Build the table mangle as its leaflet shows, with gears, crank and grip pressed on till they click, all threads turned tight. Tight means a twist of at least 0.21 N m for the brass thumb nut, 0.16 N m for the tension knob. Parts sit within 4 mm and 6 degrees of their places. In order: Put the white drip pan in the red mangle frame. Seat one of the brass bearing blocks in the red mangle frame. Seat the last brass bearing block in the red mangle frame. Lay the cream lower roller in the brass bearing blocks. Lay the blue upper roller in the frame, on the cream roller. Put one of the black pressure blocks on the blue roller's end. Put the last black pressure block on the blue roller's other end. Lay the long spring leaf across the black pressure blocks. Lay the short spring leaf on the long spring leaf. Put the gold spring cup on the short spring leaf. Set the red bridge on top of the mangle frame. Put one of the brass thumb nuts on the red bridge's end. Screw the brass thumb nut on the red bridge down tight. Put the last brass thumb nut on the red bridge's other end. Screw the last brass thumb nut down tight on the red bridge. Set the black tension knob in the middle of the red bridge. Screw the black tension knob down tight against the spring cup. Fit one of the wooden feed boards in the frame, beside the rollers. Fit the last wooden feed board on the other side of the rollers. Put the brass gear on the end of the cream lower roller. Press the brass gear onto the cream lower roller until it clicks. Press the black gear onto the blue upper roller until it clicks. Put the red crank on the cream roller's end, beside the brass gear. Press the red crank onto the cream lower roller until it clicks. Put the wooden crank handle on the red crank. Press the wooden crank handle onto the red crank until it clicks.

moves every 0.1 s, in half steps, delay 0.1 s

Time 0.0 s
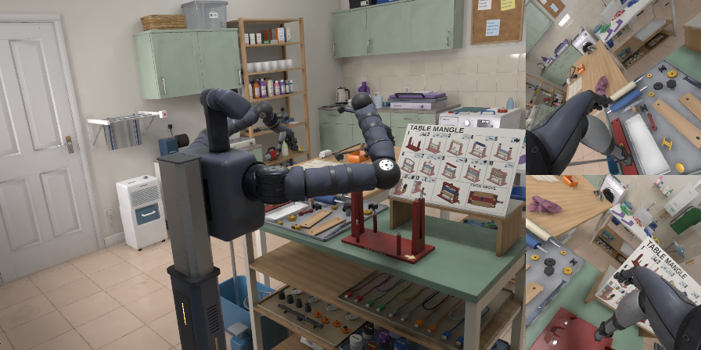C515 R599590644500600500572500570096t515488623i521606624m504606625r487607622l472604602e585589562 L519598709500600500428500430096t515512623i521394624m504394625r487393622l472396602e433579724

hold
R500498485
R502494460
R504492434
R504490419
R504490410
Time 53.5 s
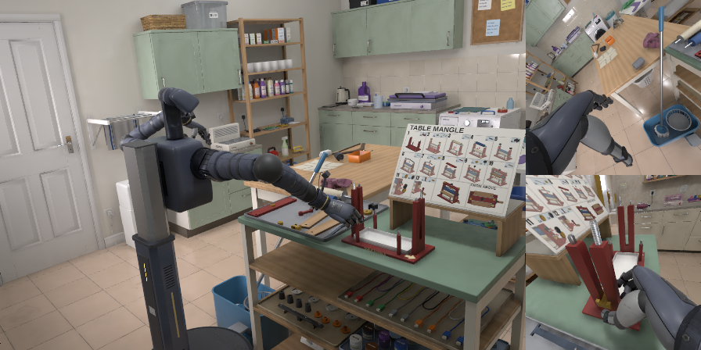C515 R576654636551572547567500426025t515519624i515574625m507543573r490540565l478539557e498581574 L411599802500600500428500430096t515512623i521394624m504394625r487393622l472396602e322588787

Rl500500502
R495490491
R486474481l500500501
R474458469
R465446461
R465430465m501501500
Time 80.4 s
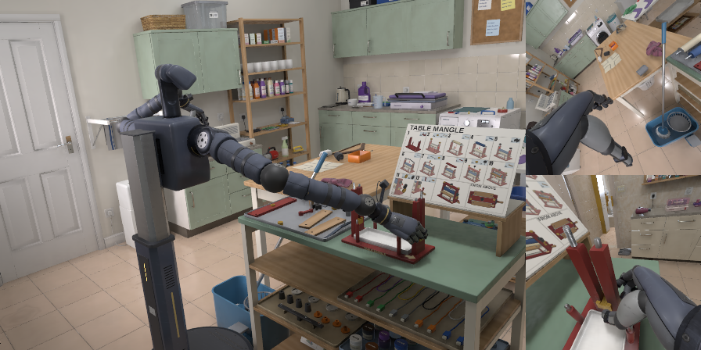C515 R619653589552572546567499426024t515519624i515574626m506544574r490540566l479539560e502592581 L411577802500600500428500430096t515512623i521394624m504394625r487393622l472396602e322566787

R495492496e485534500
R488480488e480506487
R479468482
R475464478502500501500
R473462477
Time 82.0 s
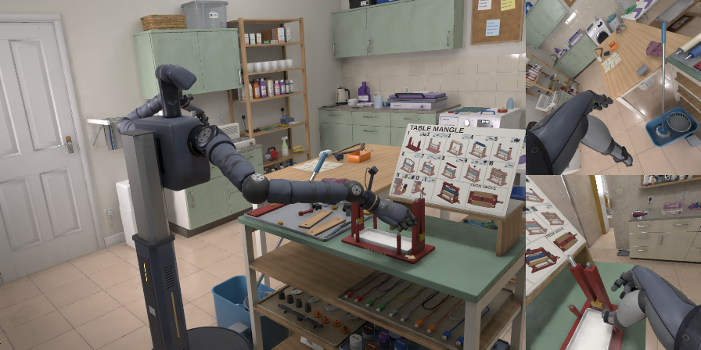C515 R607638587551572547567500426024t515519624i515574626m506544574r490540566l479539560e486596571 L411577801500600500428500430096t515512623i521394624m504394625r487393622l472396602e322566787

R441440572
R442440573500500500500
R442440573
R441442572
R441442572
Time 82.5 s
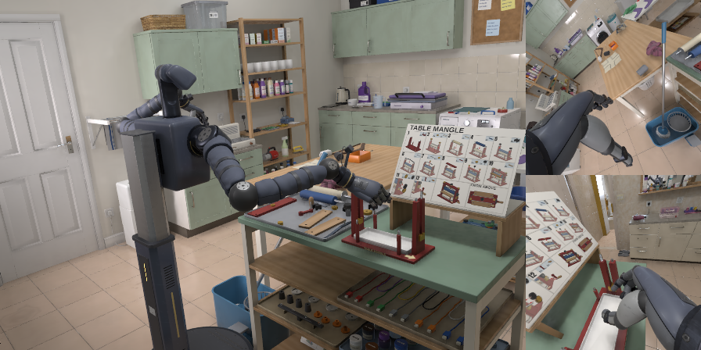C515 R592622606552572546567499426025t515519624i515574626m506544574r490540566l479539560e477601569 L411577802500600500428500430096t515512623i521394624m504394625r487393622l472396602e322566787

R440440574
R442440575
R442440575
R442440575
R442442575
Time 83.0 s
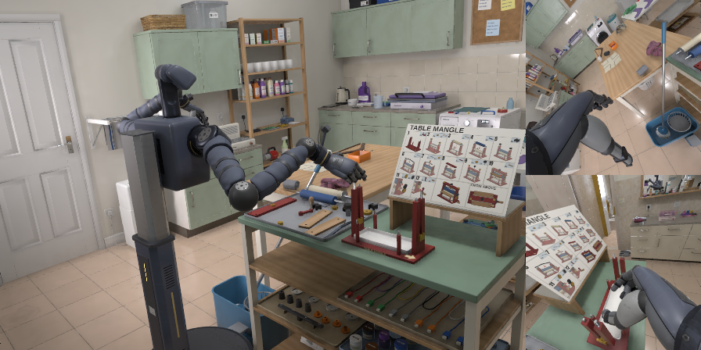C515 R575606625552572546567499426025t515519624i515574626m506544574r490540566l479539560e478600569 L411577802500600500428500430096t515512623i521394624m504394625r487393622l472396602e322566787

R442440575
R441440572
R440440574
R442440575
R442440575
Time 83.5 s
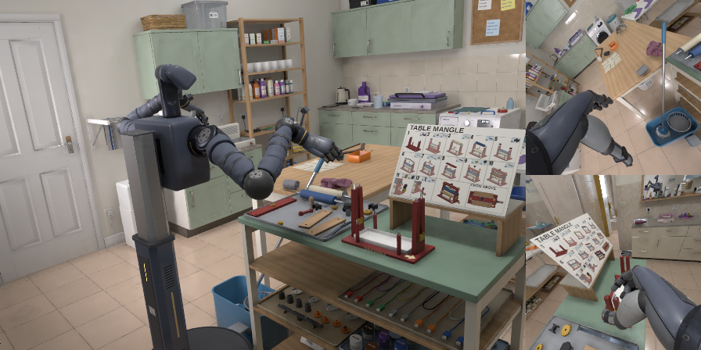C515 R559590644552572546567499426025t515519624i515574626m506544574r490540566l479539560e492591573 L411577802500600500428500430096t515512623i521394624m504394625r487393622l472396602e322566787

R442440575
R443438576
R444438574
R444446570
R445452561
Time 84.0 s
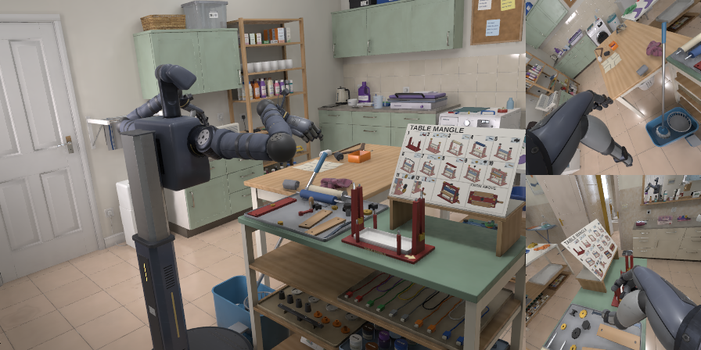C515 R543574664552572546567499426025t515519624i515574626m506544574r490540566l479539560e511564585 L411577802500600500428500430096t515512623i521394624m504394625r487393622l472396602e322566787

R450454555e507382555
R457458549e488384547
R470468535e484414532
R486486518e493462517
Re497492501
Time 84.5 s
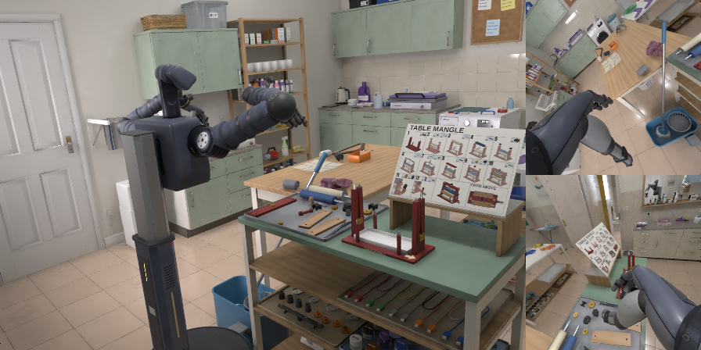C515 R531563678552572546567499426025t515519624i515574626m506544574r490540566l479539560e513535599 L411577802500600500428500430096t515512623i521394624m504394625r487393622l472396602e322566787

R503502497
hold
hold
hold
R497504503501498503500
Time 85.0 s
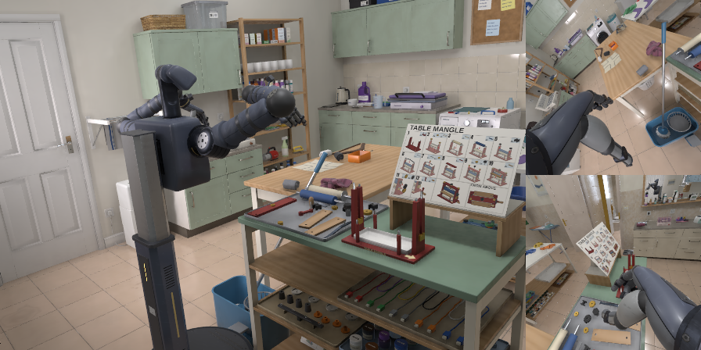C515 R531563678552572546567499426025t515519624i515574626m506544574r490540566l479539560e512534600 L411577801500600500428500430096t515512623i521394624m504394625r487393622l472396602e322566787

R497510503504498506500
R495518502504498511500e497502492
R491524505506496516500e494502489
R487530510508494521500e495504487
R481536514512494527500e496510485
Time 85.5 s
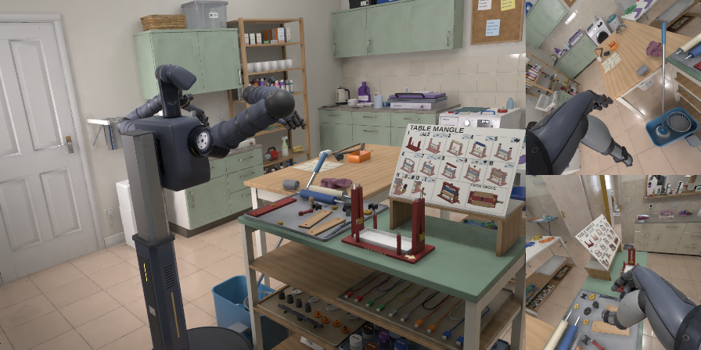C515 R529566679545574550568507427025t515519624i515574626m506544574r490540566l479539560e512534598 L411577802500600500428500430096t515512623i521394624m504394625r487393622l472396602e322566787

R473540517514494532500e494510482
R468542519518492538500e492514479
R462540523523492543500e491518476
R454538526526494546500e491518476
R445532531531496550500e492522477
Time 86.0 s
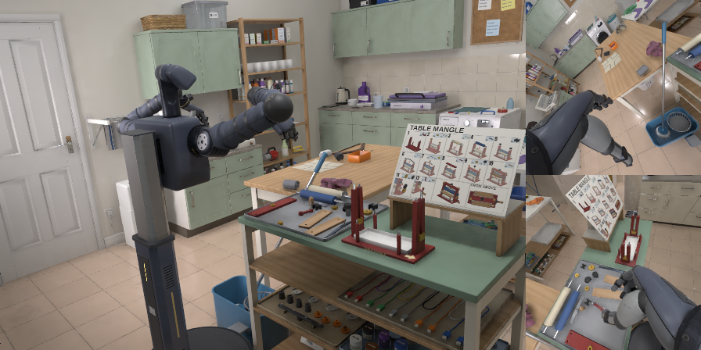C515 R521577684517575563565539435025t515519624i515574626m506544574r490540566l479539560e510537593 L411577802500600500428500430096t515512623i521394624m504394625r487393622l472396602e322566787

R438522539537498555500e491524476
R435510544541502561500e492528477
R436494549544504565500e495532476
R439478550549508569500e494536478
R446460551552512570500e495540481
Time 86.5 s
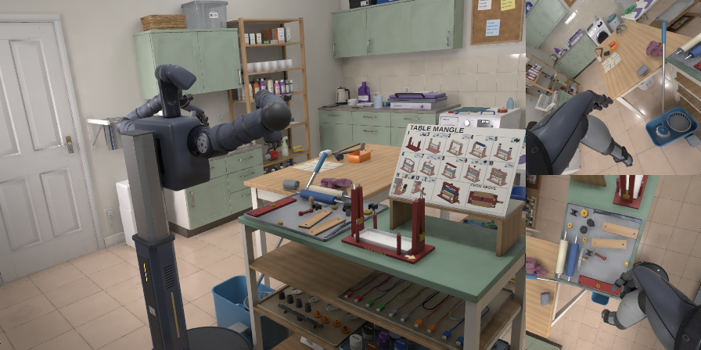C515 R503581696484549586531585457025t515519624i515574626m506544574r490540566l479539560e508543588 L411577802500600500428500430096t515512623i521394624m504394625r487393622l472396602e322566787

R458440552555516574500e497542481
R476424551556520576500e502546486
R496414544557526581500e502548490
R519406537555530585500e503548488
R541398526554534588500e505548493
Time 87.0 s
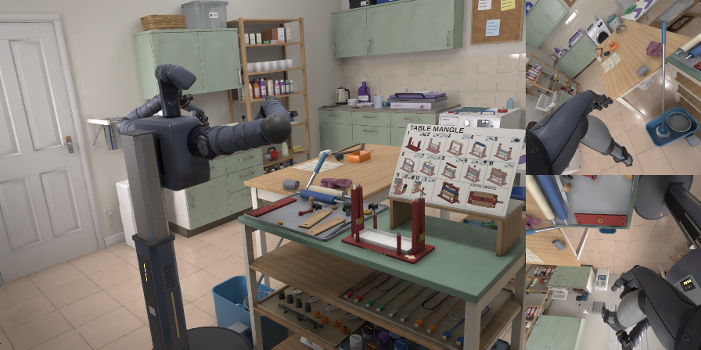C515 R494562710488489599461592506025t515519624i515574626m506544574r490540566l479539560e507553583 L411577802500600500428500430096t515512623i521394624m504394625r487393622l472396602e322566787

R559396514550536591500e506544496
R573402503545538593500e506532502
R581414494541536596500
R587434485536534598500
R590460478532532599500e510522507
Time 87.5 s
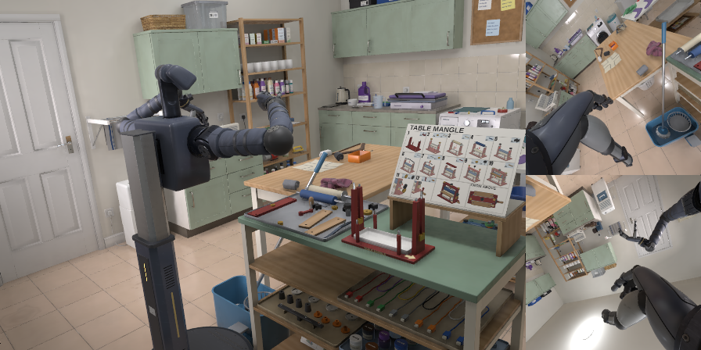C515 R512535712545463581419522555025t515519624i515574626m506544574r490540566l479539560e508562582 L411577802500600500428500430096t515512623i521394624m504394625r487393622l472396602e322566787

R588486477526532596500
R580510476521530594500e512524512
R569534477514528593500e509518510
R555548478509528591500e512514512 Le498500499
R543562477503526589500e512512514
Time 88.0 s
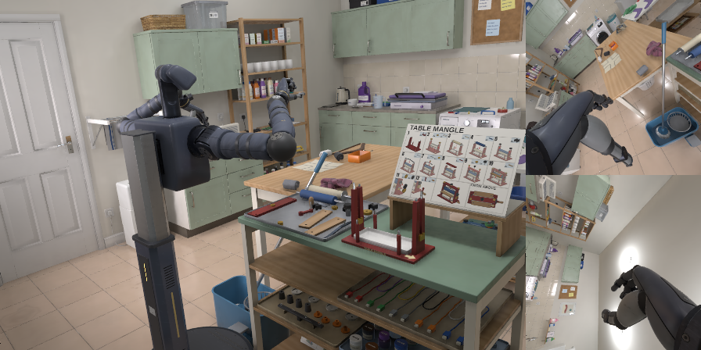C515 R536535706581509558455447572025t515519624i515574626m506544574r490540566l479539560e510567584 L411577802500600500428500430096t515512623i521394624m504394625r487393622l472396602e322566787

R533570475499526584500
R524574469493528577500
R515572465489528571500
R506568461487528566500
R497562462487526562500
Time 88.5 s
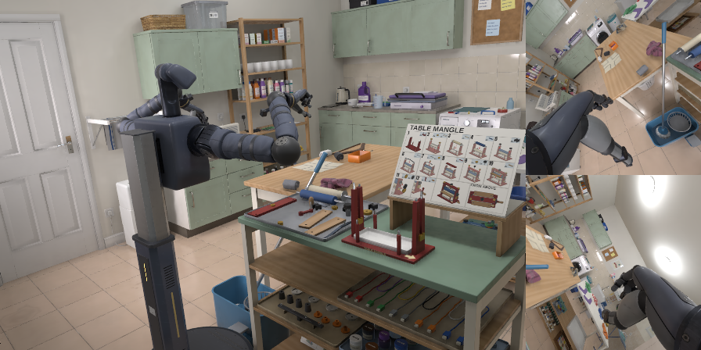C515 R544556698563568537521439577025t515519624i515574626m506544574r490540566l479539560e514571588 L411577802500600500428500430096t515512623i521394624m504394625r487393622l472396602e322566787

R489556460485522555500
R482548462483520549500
R477540462483518545500
R475534467483516539500
R476526470484514532500
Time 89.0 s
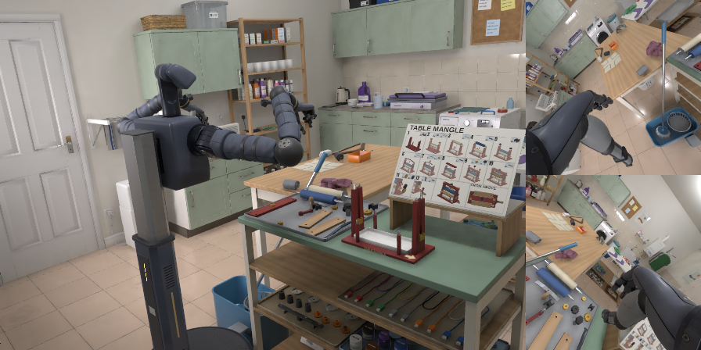C515 R539571687526595516560471575025t515519624i515574626m506544574r490540566l479539560e516573591 L411577802500600500428500430096t515512623i521394624m504394625r487393622l472396602e322566787

R477520473486510527500
R480516476488508523500
R483510480490506518500
R487506486493504512500
R493504491494502508500
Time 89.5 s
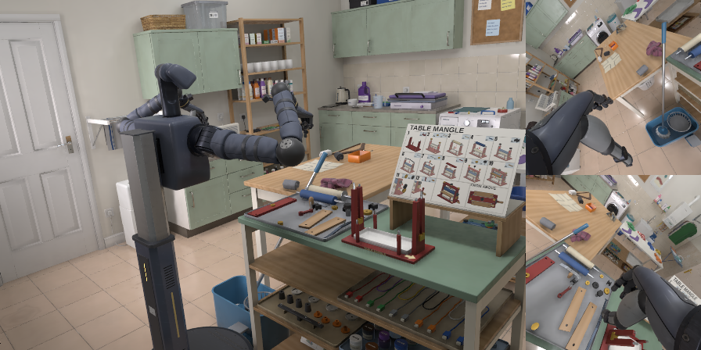C515 R533577679504600502571496570025t515519624i515574626m506544574r490540566l479539560e517573593 L411577802500600500428500430096t515512623i521394624m504394625r487393622l472396602e322566787

R497502497
hold
hold
B500500498
B500500491
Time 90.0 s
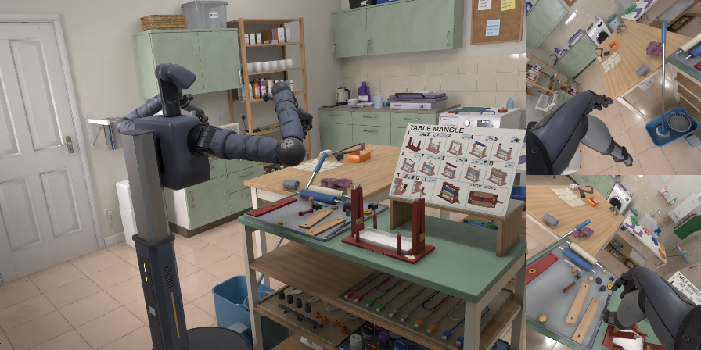C515 R531577678500600500572500570025t515519624i515574626m506544574r490540566l479539560e518574594 L411577802500600500428500430096t515512623i521394624m504394625r487393622l472396602e322566787

B500500477
R501500498 L503500499 B500500460
R502502496 B500500447
R502502494 B500500437
R500500496500502500500 B500500431
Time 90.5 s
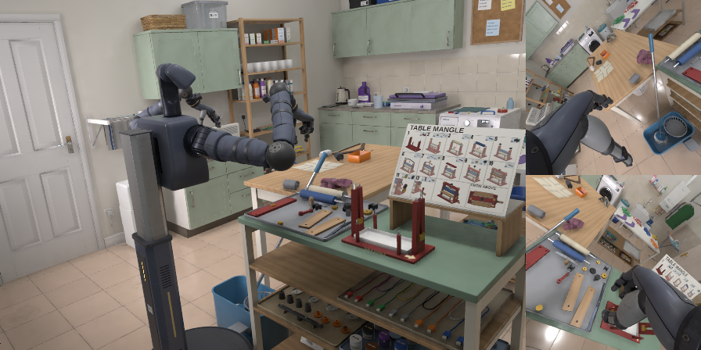C515 R531577660500600500580500560025t515519624i515574626m506544574r490540566l479539560e509574581 L429577799500600500420500440096t515512623i521394624m504394625r487393622l472396602e335566795

L501500498 B500500428
B500500430
B500500435
B500500443
B500500455
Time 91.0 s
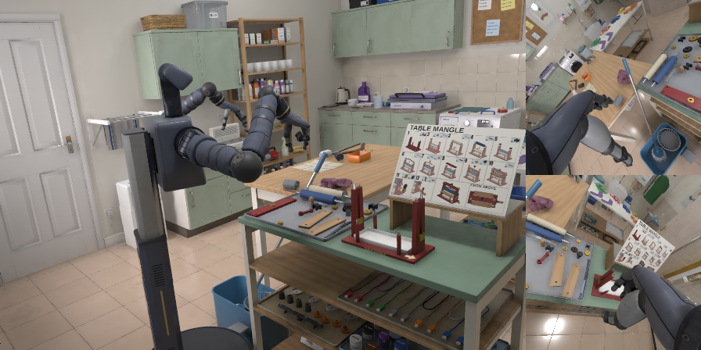C515 R525577626500600500593500537025t515519624i515574626m506544574r490540566l479539560e483573555 L461577786500600500407500463096t515512623i521394624m504394625r487393622l472396602e370566807

L497498501 B500500469
B500500485
R500500504500498500500 L496500505
hold
hold
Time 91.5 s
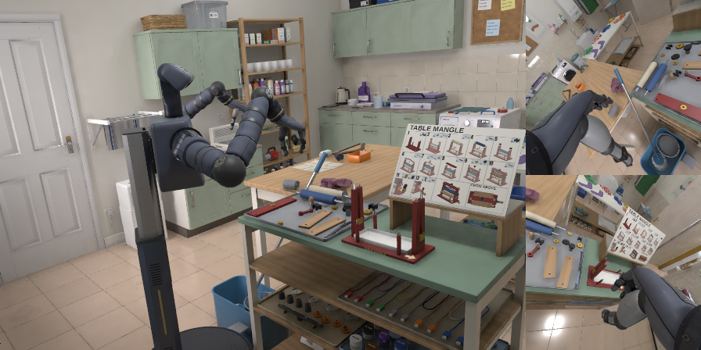C515 R521577616500600500595500530025t515519624i515574626m506544574r490540566l479539560e471573547 L470577781500600500405500470096t515512623i521394624m504394625r487393622l472396602e384566809

hold
hold
R500502500
R500510500e500510500 L500510500e500510500
R500522500e500524500 L499524502e500524500
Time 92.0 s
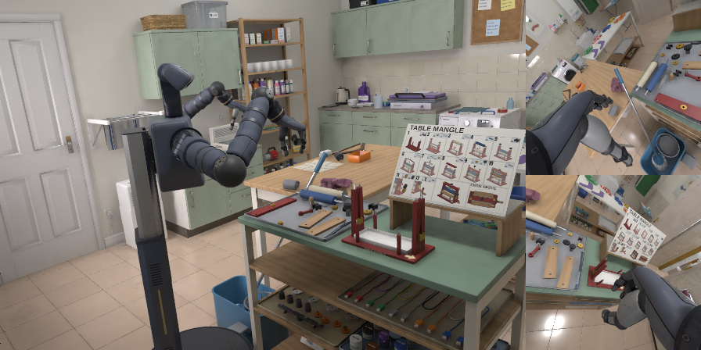C515 R521578617500600500595500530025t515519624i515574626m506544574r490540566l479539560e471574548 L470577781500600500405500470096t515512623i521394624m504394625r487393622l472396602e383566809

R500536500e500536500 L500536500e500538500
R500548500e494540498 L500548500e496542498
R500554500e490540493 L500554500e494544499
R498550499e491540496 L500550500e496544500
R498544499e496540498 L500542500e500542500
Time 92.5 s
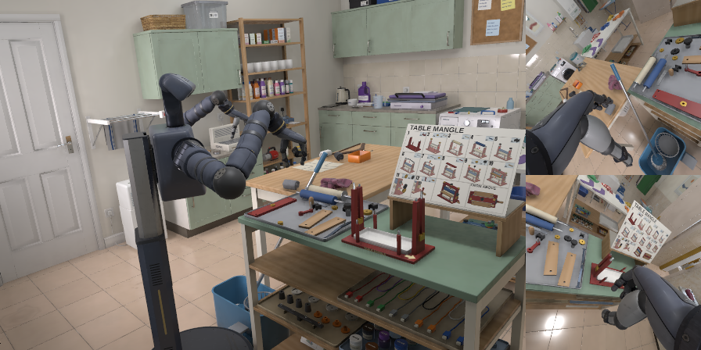C515 R521590617500600500595500530025t515519624i515574626m506544574r490540566l479539560e470582547 L469589781500600500405500470096t515512623i521394624m504394625r487393622l472396602e382575808

R500538500e500540500 L500540500e500540500
R502538501e502540501 L500538500e500540500
R500540500e500540500 L500540500e500540500
R500540500e500542500 L500540500e500540500
R500538500e502540501 L500538500e500540500
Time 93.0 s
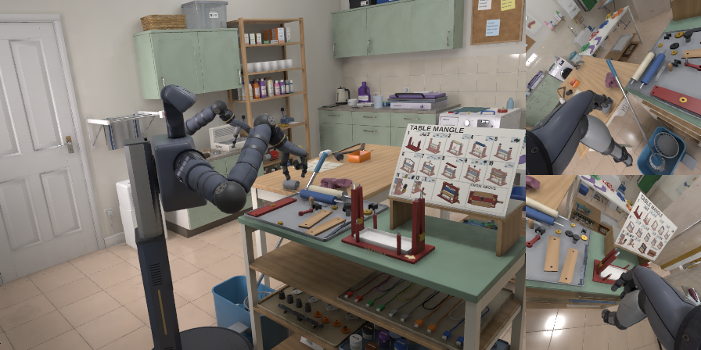C515 R521601617500600500595500530025t515519624i515574626m506544574r490540566l479539560e469593547 L470600781500600500405500470096t515512623i521394624m504394625r487393622l472396602e382586808

R500536500e502540501 L500536500e502540501
R500530500e509544504 L500530500e506540501
R500518500e514538508 L500518500e508530501
hold
hold
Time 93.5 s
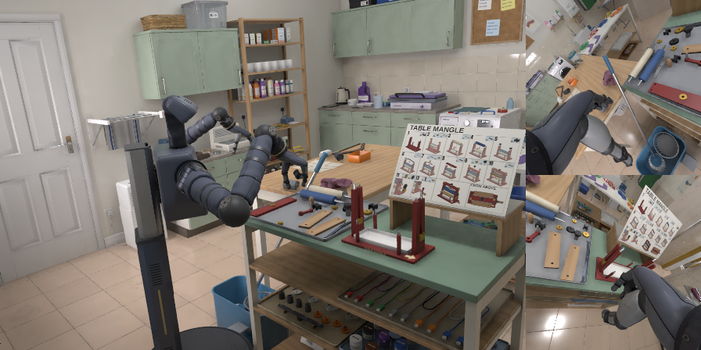C515 R521608617500600500595500530025t515519624i515574626m506544574r490540566l479539560e471604548 L470608781500600500405500470096t515512623i521394624m504394625r487393622l472396602e383596809

hold
hold
hold
hold
Li501500500r500508501l500501501
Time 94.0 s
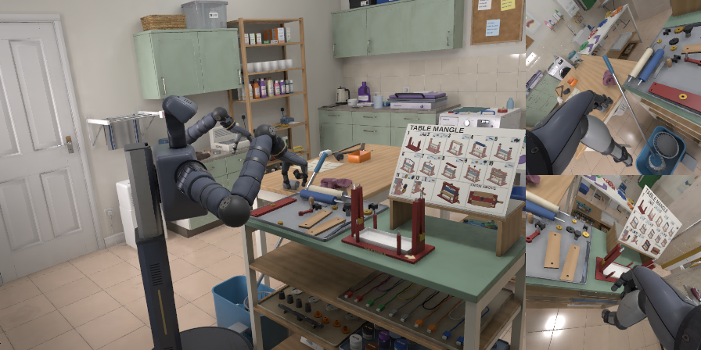C515 R521608617500600500595500530025t515519624i515574626m506544574r490540566l479539560e471604548 L470608781500600500405500470096t515512623i521394624m504394625r487393622l472396602e383596809

Li502500500m501500500r500538496l502520507
Li502500500m502500500r502563471l505552498
Lr502553450l507562471
Lr502526452l505541452
Lr501504473l502514462
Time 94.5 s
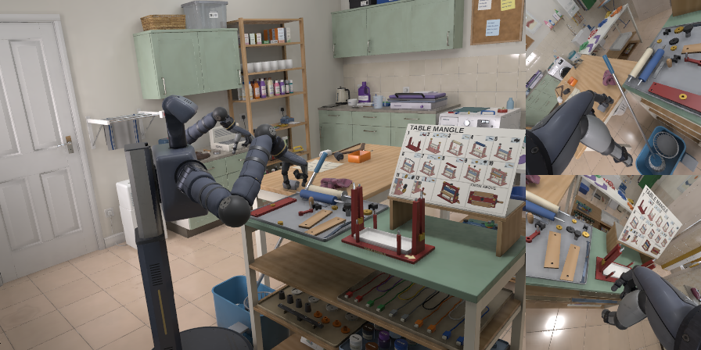C515 R521608617500600500595500530025t515519624i515574626m506544574r490540566l479539560e471604548 L469608781500600500405500470096t515512623i523394624m506394625r489459583l478458589e383596809

Ll500500483
Ll500499496
L515504506496496498500t500492501i501511501m500508500r500500499l501499498
L540508519491492496500t500488501i501515501m500512500
L564514529486486492500t500488501i500513500m500512500
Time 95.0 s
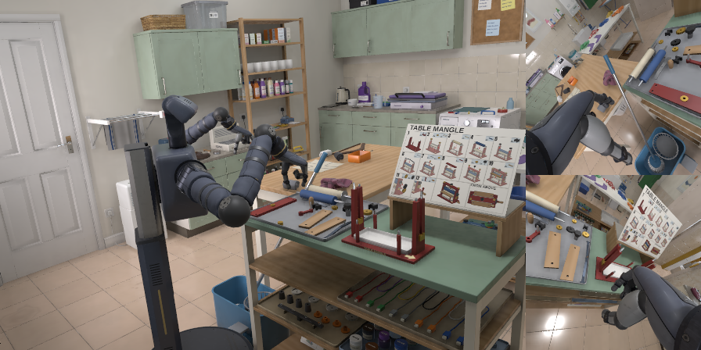C515 R521608617500600500595500530025t515519624i515574626m506544574r490540566l479539560e471604548 L472608782501600498405500468093t515508624i524402626m506398625r490460567l479461560e384597809

L578516536482480490500t500488500i500510500m500512500l500500499
L584516538479478489500t500494500i500505500m500506500
L584518538479476489500t500494500i500504500m500505500
L586518539479476489500t500495500i500502500
L588516538480476487500t501484499i499508500m500508499r500500498l500500498
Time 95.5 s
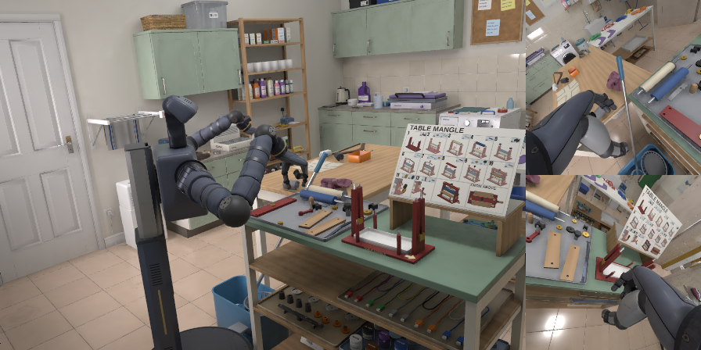C515 R521608617500600500595500530025t515519624i515574626m506544574r490540566l479539560e471604548 L493612792511598482413500451066t515494624i524414625m506412625r490460566l479461560e395600810

L590516539480476487500t500496500i500502500m500502500r500500499l501500500e554512497
L591516537479476489500t500503500i500498500l500500501e554510495
L591514537479474489500r500500501l500500501
L593514538480474487500
L593514538481474488500
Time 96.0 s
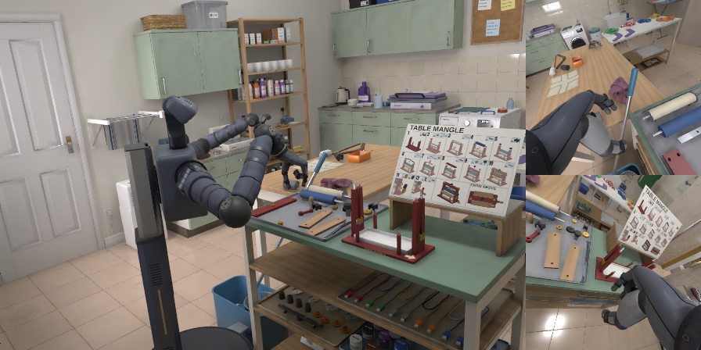C515 R521608617500600500595500530025t515519624i515574626m506544574r490540566l479539560e472605548 L518616801526590467426497433061t515491624i524415625m506415625r490460566l478461560e411604809

L593512538481474488500
L592512535480474487500
L591512532480474487500
L583514529481476488500
L573512523485480489500
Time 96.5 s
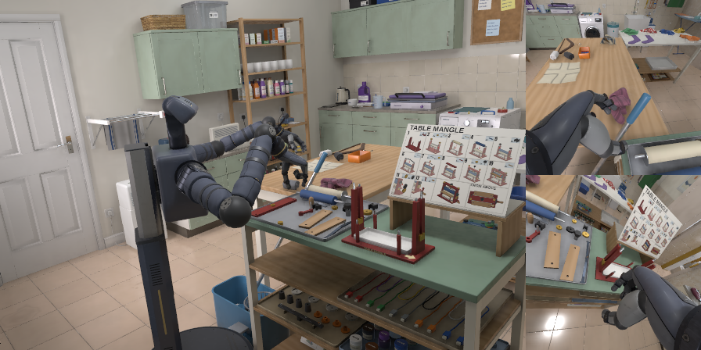C515 R521608617500600500595500530025t515519624i515574626m506544574r490540566l479539560e472605548 L543620811544580458442489419062t515492624i524415625m506415625r490460566l478461560e430607803

L561514515486482492500e549498473
L550518504488484493500e538498477
L536518498492488494500
L516510498497494497500
hold
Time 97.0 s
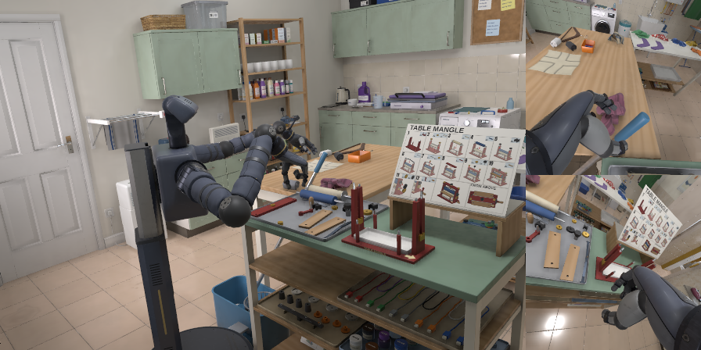C515 R521608617500600500595500530025t515519624i515574626m506544574r490540566l479539560e471604548 L557624813554572456452483414062t515492624i524415625m506415625r490460566l478461560e442608796

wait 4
L501500498
hold
hold
hold
L511516490
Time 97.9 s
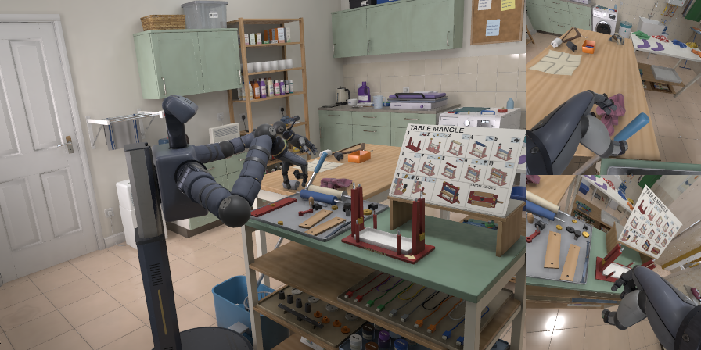C515 R521608617500600500595500530025t515519624i515574626m506544574r490540566l479539560e471604548 L557624813555572457453484413062t515492624i524415625m506415625r490460566l478461560e442608796

L523532482
L527540477
L527536479
L521532481
L516524487
